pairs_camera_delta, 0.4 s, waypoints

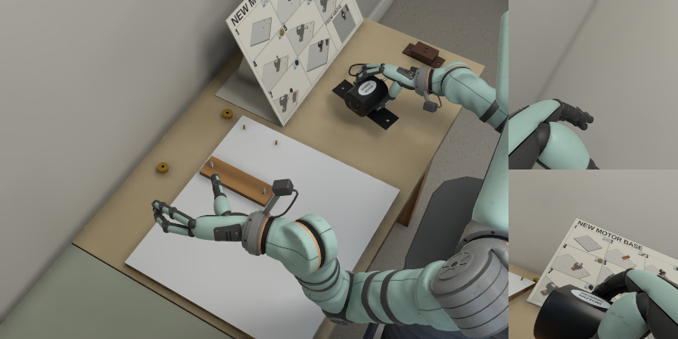R 257 -174 1647, -66 48 58, -62 -78 -6, 61, tips 12 0 105, 17 73 105, 4 74 105. L -102 36 1101, -52 -59 62, 85 -42 32, 81, tips 13 10 103, 18 -89 104, 3 -89 105. Base. Camera 1336, 0 -58 -82

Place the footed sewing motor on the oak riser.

R: position x=-59 y=+36 z=-42 rotation rx=+0.2 ry=-2.0 rz=-2.2 grip=-15 thumb thumb_x=+6 thumb_y=+46 thumb_z=-9 index index_x=+0 index_y=-28 index_z=-5 middle middle_x=+1 middle_y=-15 middle_z=-3 | L: position x=+0 y=+1 z=+0 rotation rx=+0.0 ry=+0.0 rz=+0.0 | base forward=+0 left=+0 turn_left=+0.0
